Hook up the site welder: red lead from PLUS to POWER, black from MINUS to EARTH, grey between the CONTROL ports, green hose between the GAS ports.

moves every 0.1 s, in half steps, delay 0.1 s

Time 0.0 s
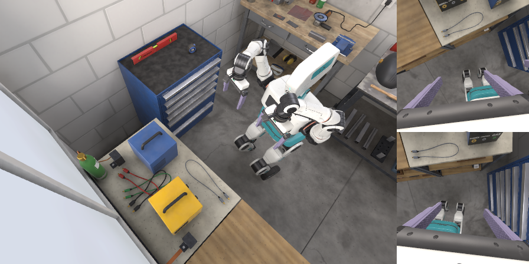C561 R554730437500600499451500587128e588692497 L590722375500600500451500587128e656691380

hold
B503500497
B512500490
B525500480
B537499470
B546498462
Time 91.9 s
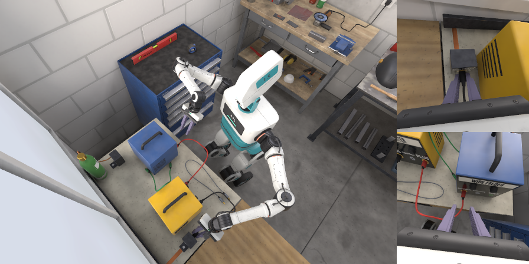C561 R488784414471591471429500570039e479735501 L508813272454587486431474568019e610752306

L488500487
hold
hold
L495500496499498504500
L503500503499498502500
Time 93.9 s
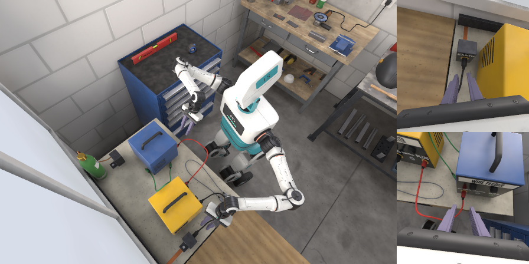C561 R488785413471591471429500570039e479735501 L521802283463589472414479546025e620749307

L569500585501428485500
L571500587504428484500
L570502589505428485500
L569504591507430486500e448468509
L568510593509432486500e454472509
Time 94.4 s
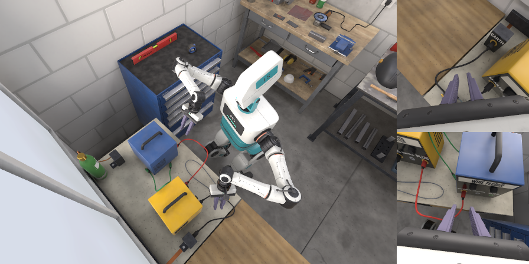C561 R488785413471591471429500570039e479735501 L542801309502591460404491475025e609740308

L562514586510436489500e464476510
L545528565509452493500e476482508
L524536539506472494500e484494503
L513526517503488497500e491500501
hold
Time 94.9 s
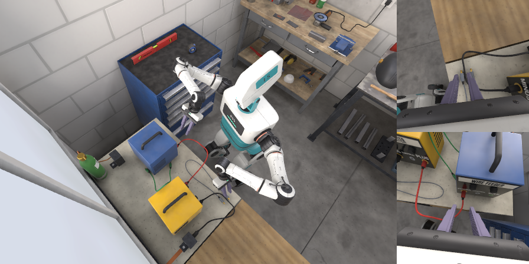C561 R488784413471591471429500570039e479735501 L554808326524593470423499437025e603736310

hold
hold
L486510514
L475520527
L468526535
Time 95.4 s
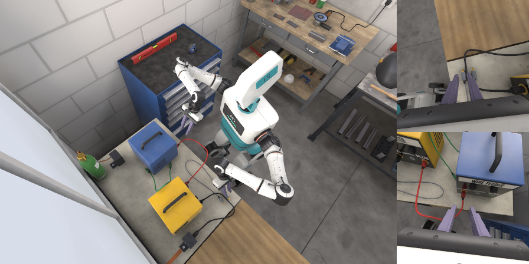C561 R488784413471591471429500570039e479735501 L552809328524593471423499436025e599736310

L467528539
L470534536
L475540529
L486540516
L497534503502500501500
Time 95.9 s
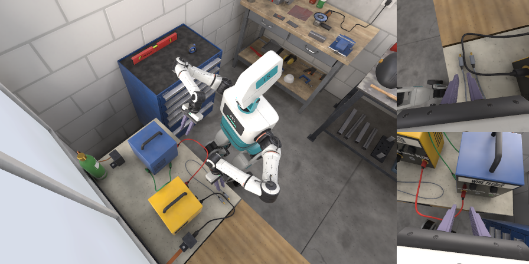C561 R488785413471591471429500570039e479735501 L545817336524593471423500436025e587737313

L507520492
L514508484
L518502479
L518500479e528496493
L518500479
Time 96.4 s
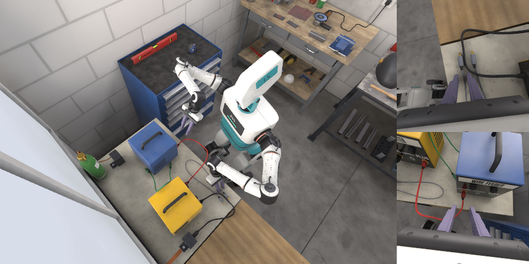C561 R488784413471591471429500570039e479735501 L547823333524593472423500436025e591740311

L518498479
L518500479
L518500479
L516500478
L516500480
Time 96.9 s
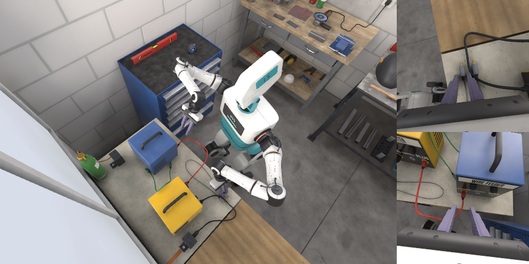C561 R488785413471591471429500570039e479735501 L552822328524593472423500436025e597741309

L510502489
hold
L500500500
L500500500500500500475
hold
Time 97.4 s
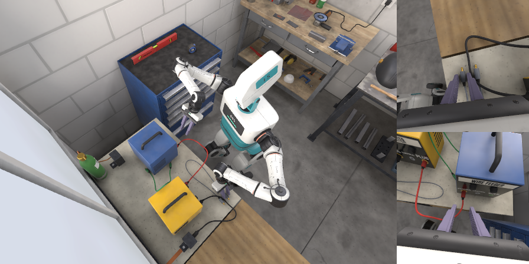C561 R488785413471591471429500570039e479735501 L554823326524593472423500436025e601742308

hold
hold
hold
hold
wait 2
L499474502
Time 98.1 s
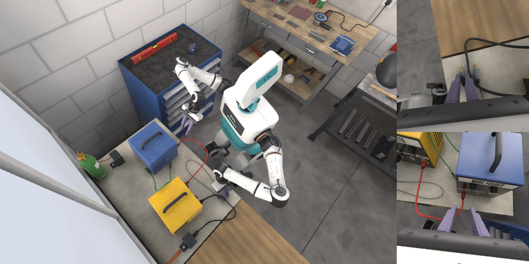C561 R488784413471591471429500570039e479735501 L554823326524593472423500436014e601742308

L500444506
L501416509
R500500500499502497500 L500396511496502499500e505454515
R504498495496508492500 L494384506489516496500e494426530
R510496491495516483500 L489378502480532491500e489400549
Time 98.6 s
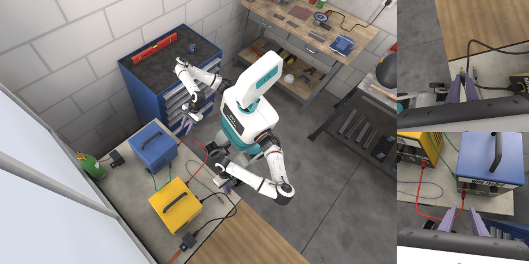C561 R488784413472591471430501571039e479735501 L554802328523592469421499438014e603735310

R516494486496522477500 L485376501476540489500e495394562
R517494483493526472503 L483374500474540490500e500410559
R519492482490530469500 L483376500474540490500e508422560
R520492480491534467504 L480376501474540490500e515434559
R521494478491534465500 L478374503474542490500e516450549
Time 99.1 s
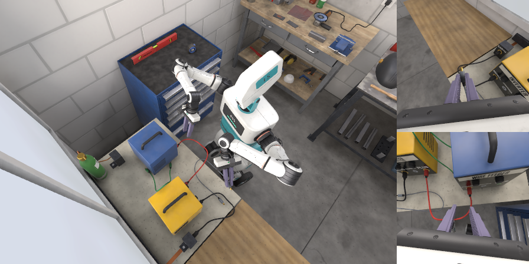C561 R493782408490595469456524587043e478736499 L549765328512579439403496476014e604707328

R521494476491532465500 L474374501473542492500e516464538
R521494476491532465500 L470374500472544496500e523472530
R521494476490534464500 L468374501468546501500e532478524
R521494476490534464500 L466372500464548510500e541488515
R522494474489532466503 L461370503460550517500e549498505
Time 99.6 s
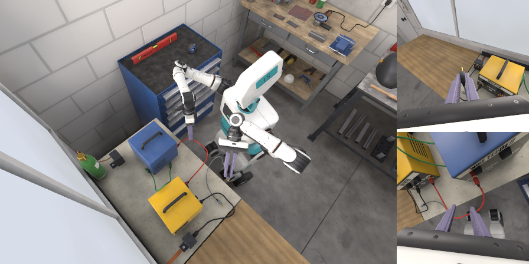C561 R498781402509592462492539592043e477739498 L541733328486561422401497515014e609700335

R522496474491532467500 L458372504459552519500e553508494
R520496473491534465500 L457374506459552519500e543524475
R520496473490534464500 L459376508461552520500e523544453
R520498473490532464500 L461384509461552520500e507558439
R518498473491532465500 L468390507465546521500e498560442
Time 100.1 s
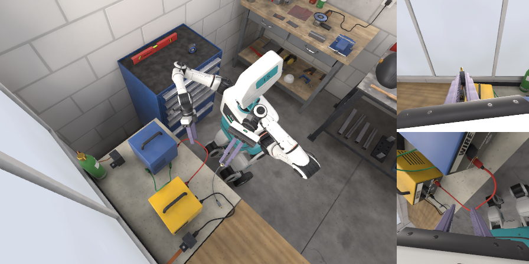C561 R504780395524582448534543584046e477743501 L531698330439525425422495562014e620705331

R519500471491534465500 L475396504472538520500e492554450
R519500471490534464500 L481398500478530520500e496538469
R518502473490534464500 L485402499483524517500
R518502473491532465500 L492414499489516513500
R519504471491532467500 L496428499495508509500e478494501
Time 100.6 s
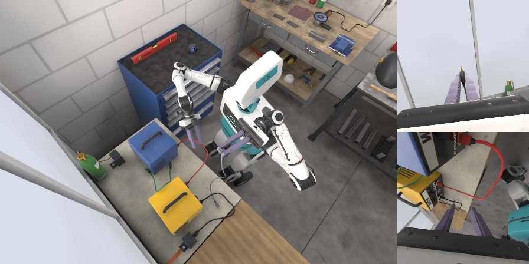C561 R509780387530568433571531563046e476748505 L525670331417498444444500583014e619715321

R517506470489534466500 L496434499497504508500e472486507
R515504471489534466500 L496434499498502506500
R513504475493530468500 L500434500496502505500
R513504477493526472500 L500440500496502505500
R511504481494522476500 L498452499498502506500
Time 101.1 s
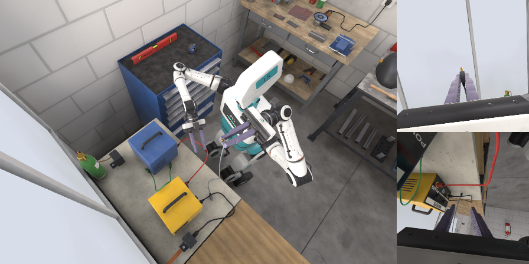C561 R514781379527552419593509537046e476751506 L525652331415492447447500585014e614711324

R507502486495516483500 L500464500
R505500493497508490500 L502480501
hold
hold
hold
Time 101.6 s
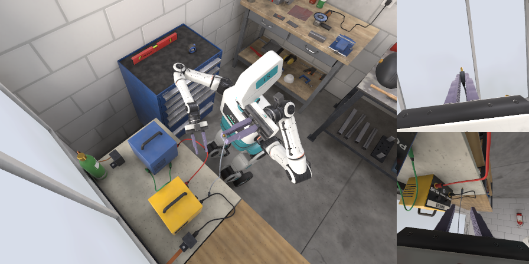C561 R515781377524547415596500527046e476751506 L525645331415490448448500585014e612708326

hold
hold
hold
hold
hold
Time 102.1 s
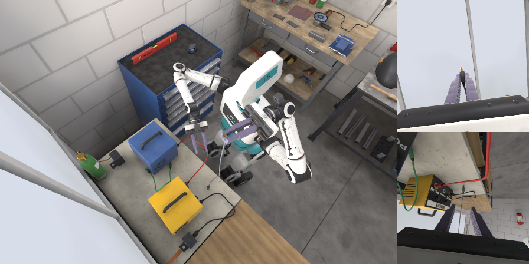C561 R515782377524547415596500527046e476751506 L525645331415490448448500585014e612708326

hold
hold
hold
hold
hold
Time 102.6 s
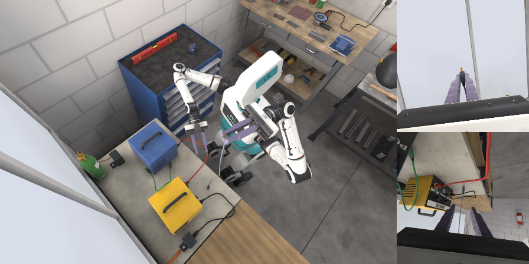C561 R515782377524547415596500527046e476751506 L525645331415490448448500585014e612708326

hold
hold
R509512486500510500496 L497498501
R520522473502520501493 L497498503
R529528462502528501500e486528422 L497500503
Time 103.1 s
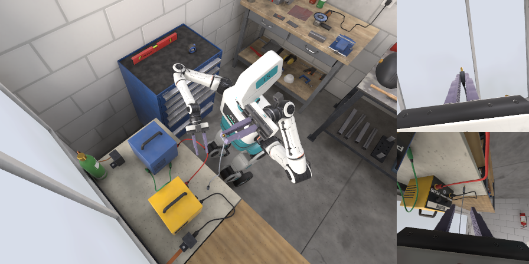C561 R516784375520547414597500523046e476750504 L524645331415490448448500585014e612708326

R532530454500534500491e484562396
R533528450497538501500e496560371 L497500503
R535528449497542501497e512546355 L497500501e502498501
R532534452498544499500e529542349 L497500501
R526540456498544499497e549536352 L497500503
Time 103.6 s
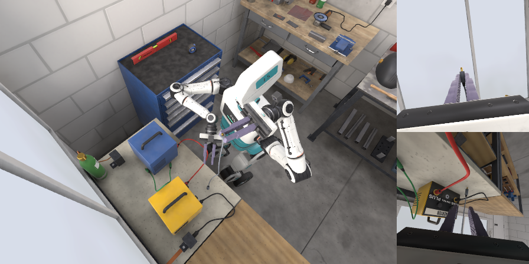C561 R526792362490548413599500489033e474761474 L524645332415490448447500585014e612708327

R524544458497538501500
R523550459499530502500 L499502502
R519558464500524500500e551530423 L497504503
R516558468500520500500e550504433 L494506504
R509548476500516500500e540486449 L497508503
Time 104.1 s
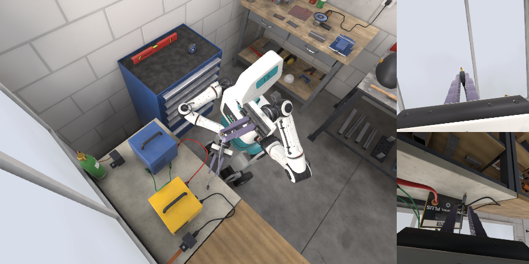C561 R532806351464547419591500459030e488771442 L523646333415490448448500585014e612707327

R504536482500512500500e533480461 L500508500
R501520492500508500500e518488479
R501506498e507494492 L500502500
hold
hold
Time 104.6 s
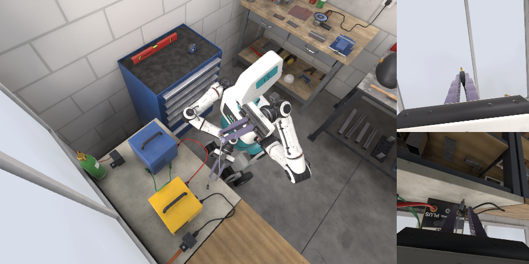C561 R533812348457546422588500452030e495768433 L523647333415490448448500585014e612708327

R489506483492502493500
R476512466482504485500e496494505
R470518455482504485500e498468499
R470518453487504489500e509456488
R478518460494502494500e510474489
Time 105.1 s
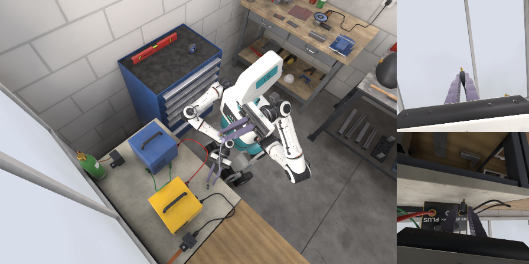C561 R527815340459541419586487450030e495766434 L523647333415490448448500585014e612708327

R486514469e510490491
R491508484
hold
R500500500
R500500500500500500470
hold
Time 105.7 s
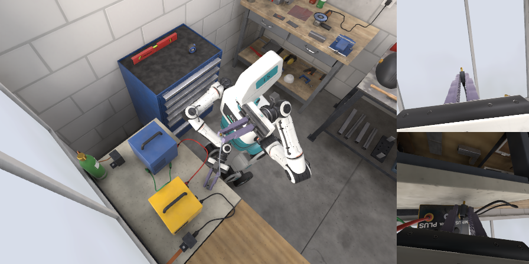C561 R525818334459541418585484450030e497762432 L523647333415490448448500585014e612708327

hold
hold
hold
hold
hold
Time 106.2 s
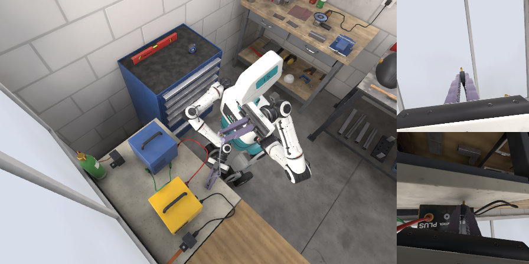C561 R525818334459541418585484450014e497762432 L523647333415490448448500585014e612708327

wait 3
R499476502508490501500
R499450504521478501500 L502502501
R496428511530466498500e464396557 L503512503505500493500
R495416519537458498500 L502524505511498483500
R489426530537454503500 L504534508515498476500
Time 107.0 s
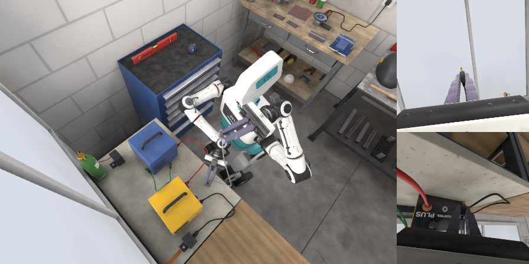C561 R524806336475555420593492465014e492749439 L523649333415494448448499585014e612708327

R483446541533452508500 L506544506517498472500
R479468541530452511500e497430563 L507550505517498472500
R479482541528454512500e498456546 L506550506516498474500
R475488546527452514500e484494539 L506556506518496473500
R469492557530448517500e475520534 L504570506519496471500
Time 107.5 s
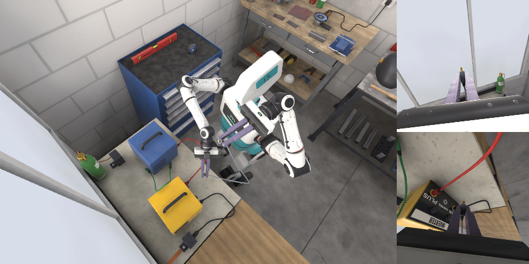C561 R519794347501575434600506508014e489727457 L525662335418523447446500584014e610703331

R464496564532446518500 L502584507518494473500
R463496567532444518500 L498598506518494475500
R461494571534444519500 L498606506516494478500
R457494572534444519500 L497612503516494480500
R457496572534442519500 L494614504516494480500
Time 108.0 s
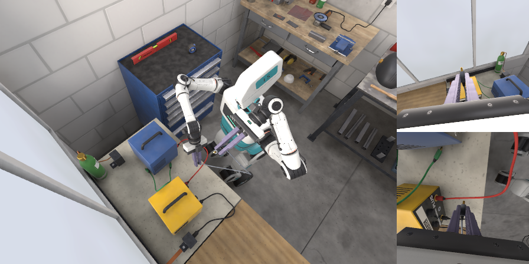C561 R508792365513592462581512558014e483732463 L525687337430549449441500581014e607705330

R457498572534442519500 L492614504515494482500e502522477
R455498571532444522500 L494614504513494481500e512516483
R453500570527446527500 L496614505513494481500e504520482
R452506568516444531500 L492614504514494484500e493526478
R452510563505444534500 L489614502514496484500e489530477
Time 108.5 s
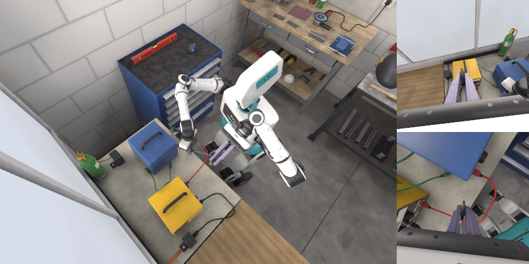C561 R497791384505600493537505593014e484731462 L523719337442566452436500577014e607712324

R453510560498444535500 L489612500512498483500e487532476
R456512556496444535500 L488610498512498485500e487534476
R457514555496444535500 L487610495511500487500e489536477
R458514553494444534500 L485610495513500488500e489538477
R460514551494446534500 L485610495513500488500e486538480
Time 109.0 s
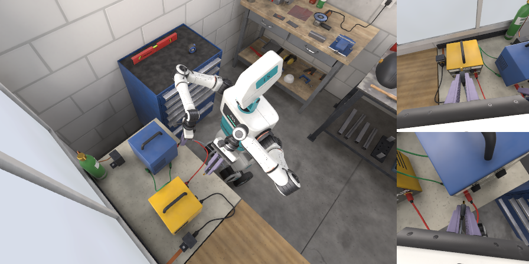C561 R483795401474595482476511596014e480730485 L519753337454580461435500576014e603723316

R463514548495446532500 L485610495511500487500e485538482
R466516541497446533500 L485610495511502487500
R471518532497446533500 L485608495511500487500
R470532530497456526500 L486608493511500487500
R463556538497476514500 L485608495511500487500
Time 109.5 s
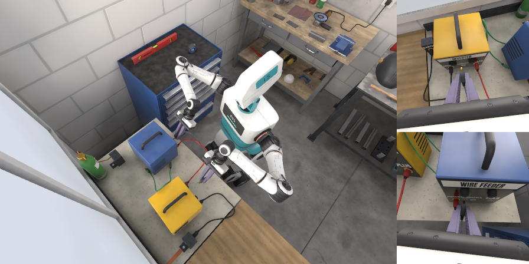C561 R475799411461584463433502575014e479737505 L515781335464588469435500576014e599732312

R463570538 L484608492510500489500
R472562526e504532529 L481602487507500492500
R483542511e501514515 L482588485506500496500
R494518504 L486568486
R499504502 L491544490
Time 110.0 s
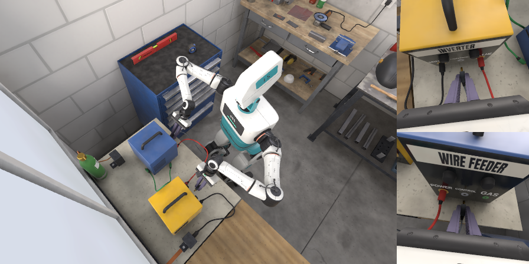C561 R467814417460583460429500570014e481747518 L510810332472593476434500576014e593744309

R500500500 L495518496
L498504499
hold
hold
hold
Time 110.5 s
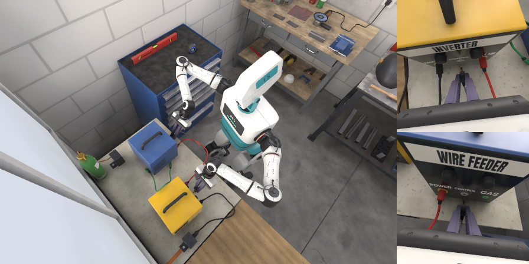C561 R467814417460583460429500570014e481747517 L509812331471593476435500576014e593746309

hold
hold
hold
hold
L491500490
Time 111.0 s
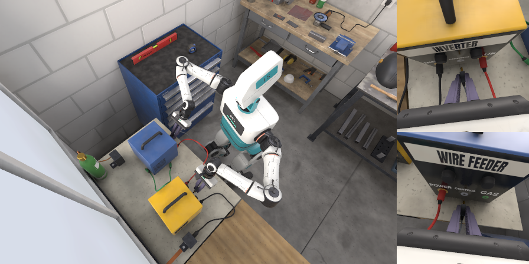C561 R467814417460583460429500570014e481747517 L509812331471593476435500576014e593746309

L481500482
L479500482
L482498485
L482498485497500503500
L482500485
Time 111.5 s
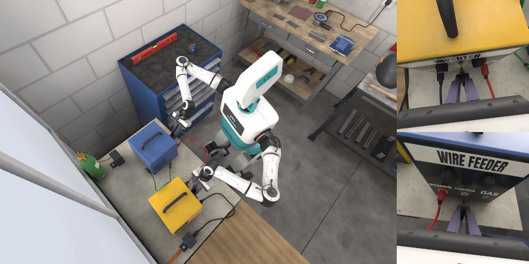C561 R467814417460583460429500570014e481747517 L505812327471593475435500576014e590746309

L481500482
L479500482497500503500
L481500482
hold
hold
L497500497499500504500
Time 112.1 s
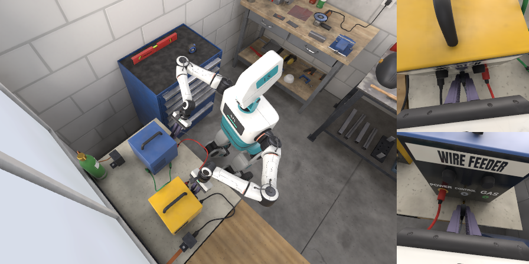C561 R468814418460583460429500570014e481747517 L503812326472593475435501576014e589746310

L505500504499500502500
L506500506
hold
L504498506503500499500
hold
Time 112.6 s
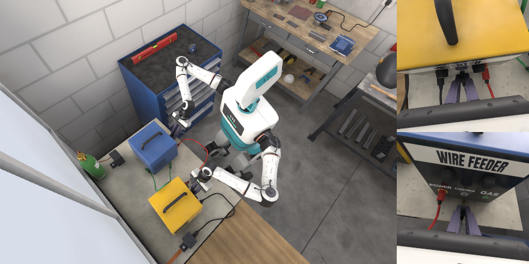C561 R467814417460583460429500570014e480747517 L503812326471592474435500576014e590746309

hold
R491498488497500503500
R482496479494500504500
R482498479
R485500482499500502500
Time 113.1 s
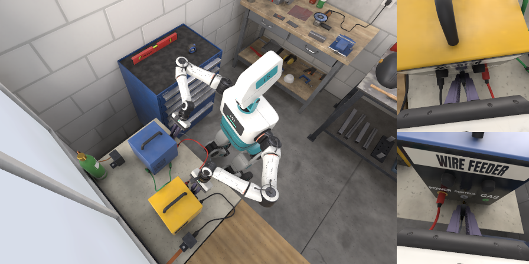C561 R465814414459581458429500570014e480748515 L503812326471592475435500576014e590746309

R486500484499500504500
R484498486497500503500
R482502481
R482502481497500501500
R483502483
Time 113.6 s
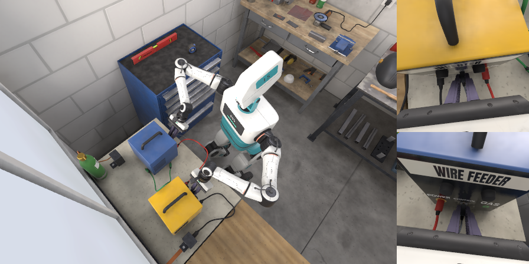C561 R462814411458580458429500570014e479748513 L503812326471592475435500576014e590747309

hold
hold
R497500497500500500500
R503500503
R504500506500500500500
R505500504
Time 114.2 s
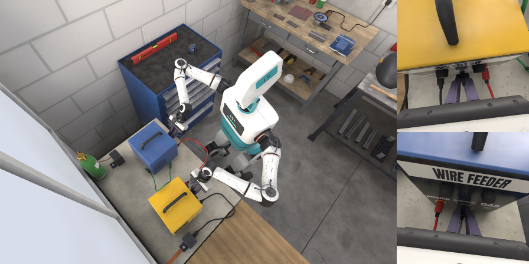C561 R461814411458580458429500570014e479748513 L503812326471592475435500576014e590746309

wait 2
R502500501501500498512 L504500501501500498512
L502498501
R504490506 L505486504
R511480510 L508474507
R514472514 L513460511
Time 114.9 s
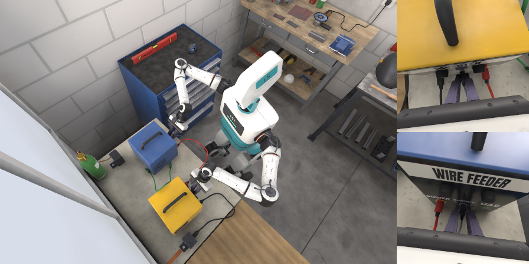C561 R462813411458581458429500570026e479748513 L503812326472593476435500576020e590746309

R514474514 L517460511
R516476510501506498500 L536454507500500500500
R519478507501512496500 L559444502500502500500
R527482497503522492500e494470464 L584436492499504502500
R529484489502534488497e489464441 L597434484499506502500
